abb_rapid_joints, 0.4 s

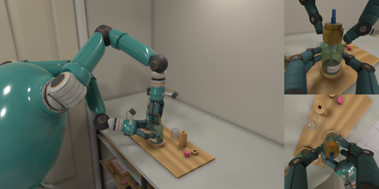R joints 152 13 117 123 65 69 -108, 356 -434 135, -1 1 -100, -97 -25 0, 46, tips 0 -32 145, 12 31 147, -12 31 147. L joints 140 -21 -110 75 -164 61 40, 352 -428 73, 62 -75 -23, -77 -64 -1, 50, tips 0 34 146, 12 -32 146, -12 -33 146. Torso joints 385. Camera -326 -880 533, 75 57 -33, 61 -80 -1
T_ROB_R: MoveAbsJ [151.8,13.3,117.2,122.7,64.7,69.0,-107.9], vmax, fine, tool0;
T_ROB_R: g_MoveTo 45.7;
T_ROB_R: Set_thumb [0.0,-32.0,145.3];
T_ROB_R: Set_index [11.5,30.8,146.6];
T_ROB_R: Set_middle [-11.5,30.7,146.6];
T_ROB_L: MoveAbsJ [139.7,-21.0,-110.5,75.1,-163.8,61.3,40.0], vmax, fine, tool0;
T_ROB_L: g_MoveTo 49.6;
T_ROB_L: Set_thumb [0.0,33.9,145.5];
T_ROB_L: Set_index [11.5,-32.5,146.1];
T_ROB_L: Set_middle [-11.5,-33.2,146.1];
Set_torso [385.0];

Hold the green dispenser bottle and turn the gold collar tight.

T_ROB_R: MoveAbsJ [154.0,14.2,119.1,122.6,63.1,66.7,-141.2], vmax, fine, tool0;
T_ROB_R: g_MoveTo 46.0;
T_ROB_R: Set_thumb [0.0,-31.6,145.2];
T_ROB_R: Set_index [11.5,30.9,146.5];
T_ROB_R: Set_middle [-11.5,30.9,146.6];
T_ROB_L: g_MoveTo 34.9;
T_ROB_L: Set_thumb [0.0,11.7,140.0];
T_ROB_L: Set_index [11.5,-15.4,142.6];
T_ROB_L: Set_middle [-11.5,-14.2,141.6];
